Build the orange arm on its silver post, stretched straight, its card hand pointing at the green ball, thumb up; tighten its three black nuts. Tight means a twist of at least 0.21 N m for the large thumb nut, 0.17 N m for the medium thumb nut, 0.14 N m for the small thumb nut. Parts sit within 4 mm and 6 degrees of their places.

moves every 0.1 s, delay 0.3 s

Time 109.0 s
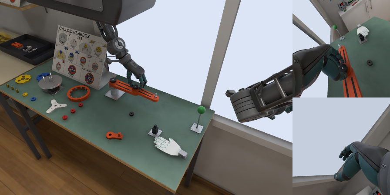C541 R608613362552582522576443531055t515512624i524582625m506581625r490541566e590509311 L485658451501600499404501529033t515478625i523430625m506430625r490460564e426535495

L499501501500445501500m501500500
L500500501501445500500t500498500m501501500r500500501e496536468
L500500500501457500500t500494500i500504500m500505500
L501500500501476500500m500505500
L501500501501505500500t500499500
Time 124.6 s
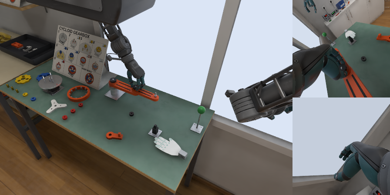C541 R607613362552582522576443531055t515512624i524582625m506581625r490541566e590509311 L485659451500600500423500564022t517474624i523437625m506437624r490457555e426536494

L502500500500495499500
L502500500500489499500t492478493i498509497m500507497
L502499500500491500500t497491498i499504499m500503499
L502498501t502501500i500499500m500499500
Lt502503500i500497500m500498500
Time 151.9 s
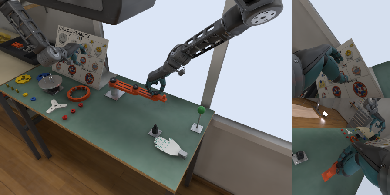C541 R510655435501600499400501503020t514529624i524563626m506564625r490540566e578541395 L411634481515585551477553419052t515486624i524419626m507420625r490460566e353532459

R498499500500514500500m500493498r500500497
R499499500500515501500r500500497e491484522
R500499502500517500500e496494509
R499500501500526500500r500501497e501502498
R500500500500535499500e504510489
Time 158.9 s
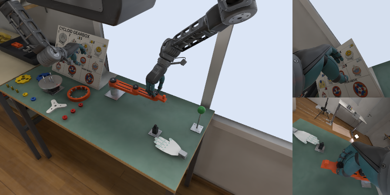C541 R510655435501600500418501443020t514528624i524563625m506565625r490540566e568545404 L411634481515585551477553419052t515486624i524419626m507420625r490460566e353532459

R499499501501530501500r500500497
R499499501501519501500m499490496
R498499500500516500500t501513496i499495499m499492497r500500497
R498499500500515500500t501510497i499497499m499493497
R499499502500515501500t501511496r500501497e487476533
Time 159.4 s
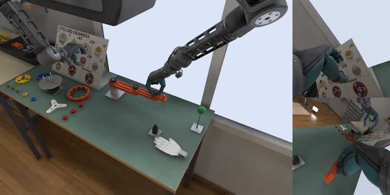C541 R510655435500600499403500522018t515530624i524562625m507563625r490540562e579541393 L411634481515585551477553419052t515486624i524419626m507420625r490460566e353532459

R500500501500515500500t501514496i499496499m500493497e492486518
R500500500500521500500t501517495i499495499m500492497r500501498e498497504
R500500500500532499500r500501499e502505495
R500500500500540499500t501516495r500501499e506515482
R499501500500546500500r500501499e510531463
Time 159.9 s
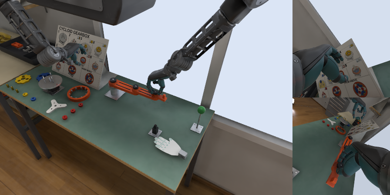C541 R509655436499600499412500548018t515529624i523561625m506562625r490541558e576532405 L411634481515585551477553419052t515486624i524419626m507420625r490460566e353532459

R499500500500549500500t501513496i500496498m500493497e508545446
R500501499500536499500t501505499i500499499m500497499e503538453
R501500499t500499500i500501500m500501500r500499501e500521471
R502500501500486500500t500497500i499503500m500503500e506502486
R501500500500461500500t500496500i500504501m500503500 L501500500
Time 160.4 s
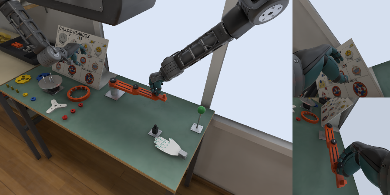C541 R509655436499600500466500594017t514530624i523561625m506563625r490542556e579543392 L411634481515585551477553419052t515486624i524419626m507420625r490460566e353532459

R501500501501448501500i500503500m500503500
R500499502500445501500t500499500
R500500500500445501500t501500500i500502500m500502500r500499504
R501500500500445500500i500502500r500499506
R501500499499444500500e475487536
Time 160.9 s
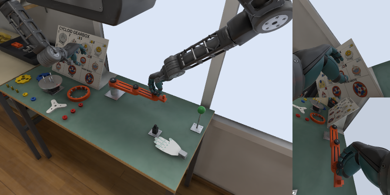C541 R509655436500600500439500579025t514526624i524565625m506567626r490541557e581542390 L411634481515585551477553419052t515486624i524419626m507420625r490460566e353532459

R500499500499444500500i500501500r500500505e477501522
R501501498499445499500e479513511
R501501498499445499500e478521506
R502501500499444499500r500500501e474524504
R502500500499447499500t500503501i500496501m500495500r500500501e472525503
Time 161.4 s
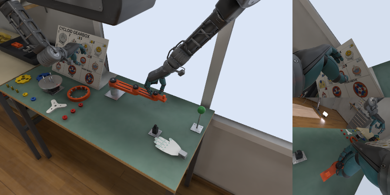C541 R509655436499600501400500492027t515526624i524568625m506568626r490540563e572533409 L411634481515585551477553419052t515486624i524419626m507420625r490460566e353532459

R501500500499463499500m500494500e479518501
Rt500504501i500495500
R502500500500513499500t500502499m500499499
R501500500500538499500t501508498i500495498m500497498r500500499
R501500499500552500500t501513496i499493498m500494497r500500497
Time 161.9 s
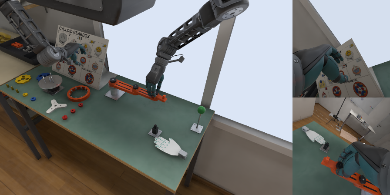C541 R509655435499600500443500418023t515527625i524565626m506565626r490540566e560544410 L411634481515585551477553419052t515486624i524419626m507420625r490460566e353532459

R499500499500555500500t503517495i499491497m500491497
R499500500500555500500t503517495r500500497
R499499500500553501500r500500497
R500499500501541501500i498492498
R500499500501525501500r500500497
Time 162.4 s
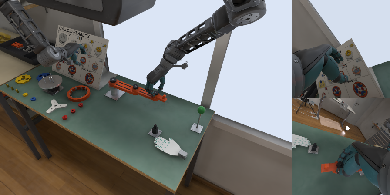C541 R510655435501600500406501466017t514530624i524562625m506563625r490540564e572544400 L411634481515585551477553419052t515486624i524419626m507420625r490460566e353532459

R500499501500516500500r500501497
R498500500500515500500t502513496i499493498m500494498
R498500500500515500500t502510497i499495498m500495498r500501497
R499499500500514501500r500501498e488480529
R500499501500514500500t502513496e492488517
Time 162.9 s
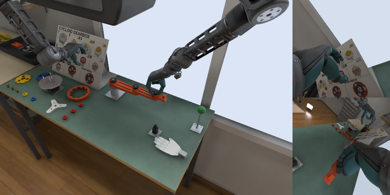C541 R510655435500600499404500529017t515530624i524562625m506562625r490541559e579539395 L411634481515585551477553419052t515486624i524419626m507420625r490460566e353532459

R500500501500520500500t503516496i499494498m500495498r500501499e498497504
R500500501500531500500t503515496r500501499e502505495
R500500500500540499500t503516495i498493498m499494497e507515482
R498500500500547499500t502517495m499493497e510531463
R498500499500549500500t502514496i499494498m500495498e507545446
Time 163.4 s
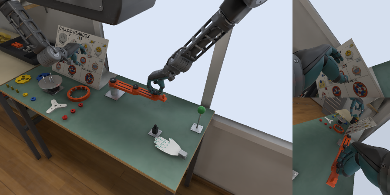C541 R509655436499600499417500555017t515529624i524562625m506562625r490542556e576532405 L411634481515585551477553419052t515486624i524419626m507420625r490460566e353532459

R500500499500536500500t501505499i500498500m501498500e503537453
Rt500499500i501501500m501501500e500521472
R501500502501487500500t500497500i500503500m500503500e505503486
R500500500501461500500t500496500i500504500m500504500
R500500500500448500500
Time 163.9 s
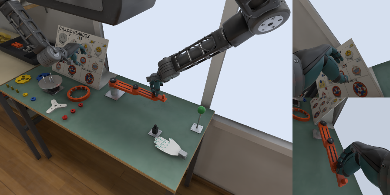C541 R509655435499600499477501597018t515530624i524562625m506562625r490543556e579546388 L411634481515585551477553419052t515486624i524419626m507420625r490460566e353532459

R501500502500445500500t500499500i500502500m500502500
R500500501500445501500i500502500m500502500r500498504
R501500499499445501500r500499505
R501499500499445500500r500499505e476487535
R500499500499445500500r500499506e478501521
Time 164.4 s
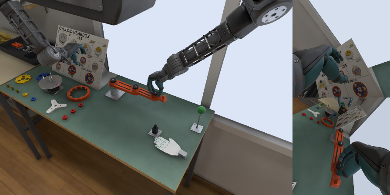C541 R509655436500600500425500566026t515525624i524566625m507567625r490543556e580538395 L411634481515585551477553419052t515486624i524419626m507420625r490460566e353532459

R501501498499445499500r500499505e479514511
R501501499499445499500i500501500r500499504e478521506
R502501500500445499500e475524504
R502501500500447499500r500500501e473524503
R501501499499465499500r500500501
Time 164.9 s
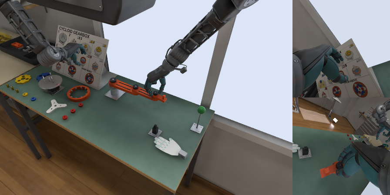C541 R509655435499600500401500483027t515526624i524568625m507568625r490541563e570535409 L411634481515585551477553419052t515486624i524419626m507420625r490460566e353532459

R500500500499485499500e490507501
hold
hold
R500501499500498500500t500504500i500495500m500495500
R500501499500500500500e501503497
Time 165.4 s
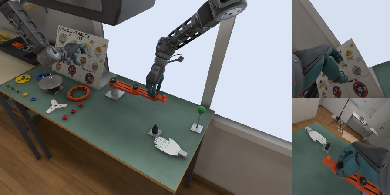C541 R510655435500600500444500417028t515526624i524569625m507568625r490540566e560544411 L411634481515585551477553419052t515486624i524419626m507420625r490460566e353532459

R499501499500519500500t500504500i500495500m500495500e515504486
R499500499500541500500t500499500i499499500m500499500
R501500499500552500500t501506498i499498499m499497498r500500499
R501499500500555500500t502513496i499495498m499495497r500500497
R499499501500556500500t502517495i499493498m499492497
